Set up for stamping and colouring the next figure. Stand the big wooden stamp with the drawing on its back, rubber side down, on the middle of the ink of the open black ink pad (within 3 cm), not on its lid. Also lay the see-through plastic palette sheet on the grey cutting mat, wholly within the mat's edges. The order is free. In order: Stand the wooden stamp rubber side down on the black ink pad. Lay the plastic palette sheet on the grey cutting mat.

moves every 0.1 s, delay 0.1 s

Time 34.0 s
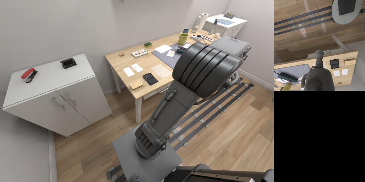C552 R606602346500600500414500448040e539534293

hold
R496501502
R490503505
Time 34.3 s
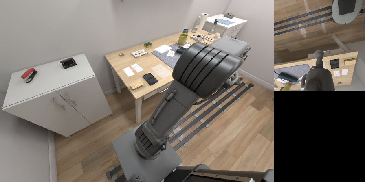C552 R606602346500600500414500448040e539534293

R480506511
R469508516
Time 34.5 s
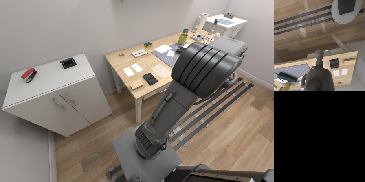C552 R601604349500600500414500448040e537533293

R461510519
R457511522
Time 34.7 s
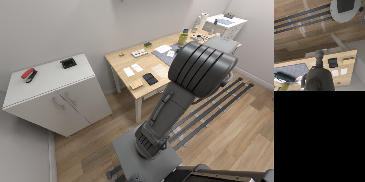C552 R593606353500600500414500448040e534532293

R455512523
R454512523
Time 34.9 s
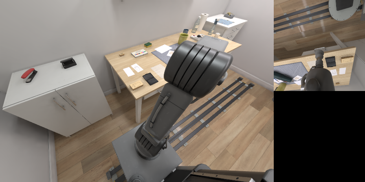C552 R585608357500600500414500448040e533532293

R454512523
R454513524
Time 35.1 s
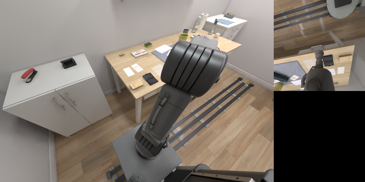C552 R573611363500600500414500448040e529532293

R454513523
R454512523
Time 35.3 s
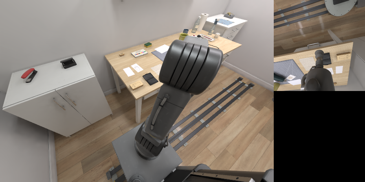C552 R565613367500600500414500448040e529532294

R454512523
R454513523
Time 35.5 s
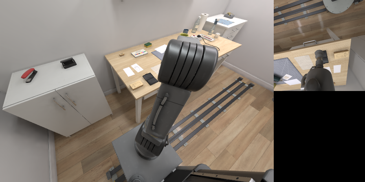C552 R555616373500600500414500448040e528532296

R454513523
R455513524
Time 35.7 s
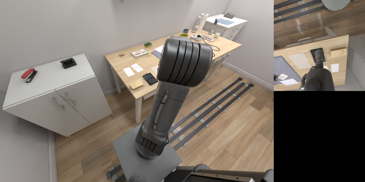C552 R542620379500600500414500448040e527533301

R455514524
R455514523
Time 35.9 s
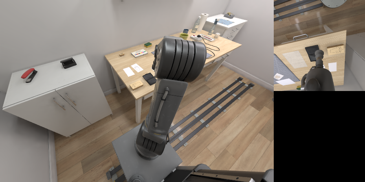C552 R532623384500600500414500448040e526535306

R455516522e499510525
R456518522
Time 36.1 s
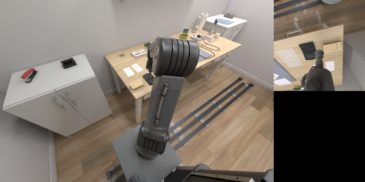C552 R522626389500600500414500448040e526537312

R458522522
R459525521
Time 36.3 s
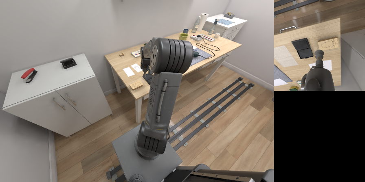C552 R515630393500600500414500448040e526539315

R466529517
R477534511
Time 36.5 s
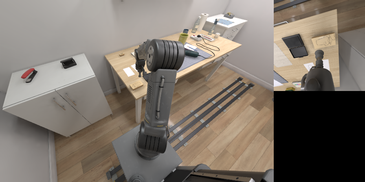C552 R507635398500600500414500448040e524542322

R488532506
R496524503
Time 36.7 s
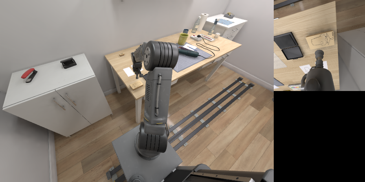C552 R502645400500600500414500448040e521548329

R499513500
R500505499
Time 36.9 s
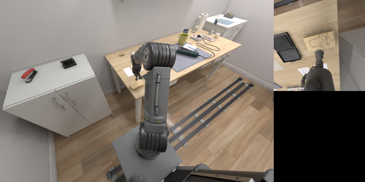C552 R502648400500600500414500448040e521549331

hold
hold
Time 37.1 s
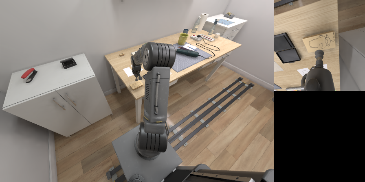C552 R502648400500600500414500448040e521549331

R500501500500500500460
R500506500
R499513499
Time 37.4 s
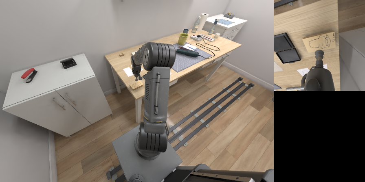C552 R502649400500600500414500448040e521549331

R499520498
R500524498
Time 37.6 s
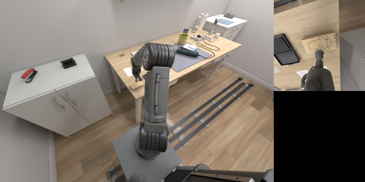C552 R501654400500600500414500448000e521551333

R500521499
R499515500
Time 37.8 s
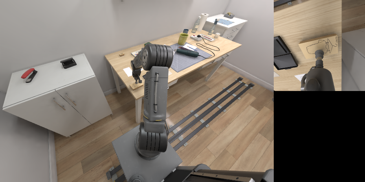C552 R502658399500600500414500448000e521553335

R500510500
R500508500
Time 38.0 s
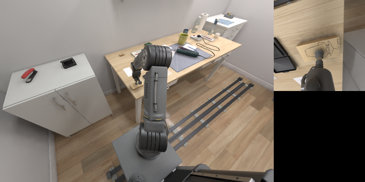C552 R501661399500600500414500448000e521554336

hold
hold
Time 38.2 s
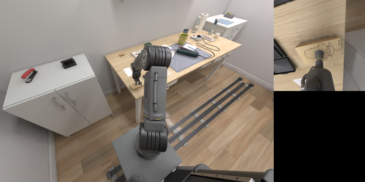C552 R501662399500600500414500448000e520554337

R500497500
R500491500
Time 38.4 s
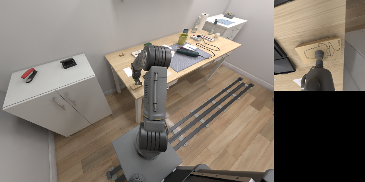C552 R501662399500600500414500448000e520554337

R502482501
R504478502
